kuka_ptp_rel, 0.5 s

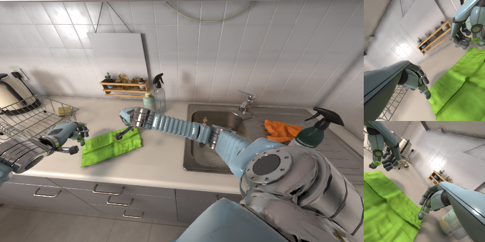R joints 38 41 -31 111 12 -72 51, 620 -146 64, 17 0 -99, 99 0 17, 26, tips 16 68 127, 25 110 128, 7 111 128, -11 111 123, -27 113 106. L joints 63 49 -62 93 33 -41 51, 670 51 63, 16 -7 -98, -90 40 -17, 26, tips 16 -68 127, 24 -111 127, 7 -111 127, -11 -111 123, -27 -114 106. Torso joints 414. Camera 105 -55 481, 58 -49 -65, -65 -76 0

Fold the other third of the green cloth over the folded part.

R: PTP_REL {A1 -1.33, A2 1.01, A3 -0.51, A4 10.41, A5 4.80, A6 -12.16, A7 2.31}
R: GRIP(15.5)
R: SET_thumb({thumb_x 0.0, thumb_y 5.8, thumb_z -0.5})
R: SET_index({index_x 0.0, index_y -4.3, index_z -1.0})
R: SET_middle({middle_x 0.0, middle_y -2.8, middle_z 0.1})
R: SET_ring({ring_x 0.0, ring_y -2.0, ring_z 0.0})
R: SET_little({little_x 0.0, little_y -2.1, little_z 0.0})
L: PTP_REL {A1 -1.14, A2 7.33, A3 -0.13, A4 13.76, A5 5.60, A6 -8.73, A7 1.33}
L: GRIP(16.3)
L: SET_thumb({thumb_x 0.1, thumb_y -6.3, thumb_z 0.0})
L: SET_index({index_x 0.0, index_y 3.8, index_z -0.4})
L: SET_middle({middle_x 0.0, middle_y 2.8, middle_z -0.5})
L: SET_ring({ring_x 0.0, ring_y 2.1, ring_z 0.0})
L: SET_little({little_x 0.0, little_y 2.1, little_z 0.0})
